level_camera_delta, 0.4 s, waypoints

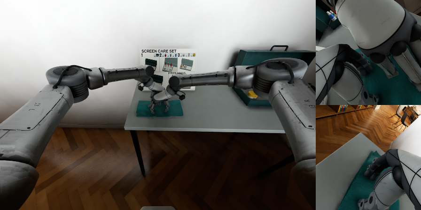R 11 508 502, -1 100 0, -100 -1 -5, 52, tips 13 16 134, 25 85 135, 7 85 135, -11 44 71. L 9 508 590, 1 100 0, -100 1 -5, 53, tips 13 -16 134, 26 -85 135, 7 -85 135, -11 -43 71. Base. Head 0 42. Camera 525, 0 67 74, 100 0 0

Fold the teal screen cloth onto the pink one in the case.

R501504500500500499486t501507500i500493500m500492500r500500500 L499504500500500501486t501494500i500507500m500508500r500500500 B500500500 E500499
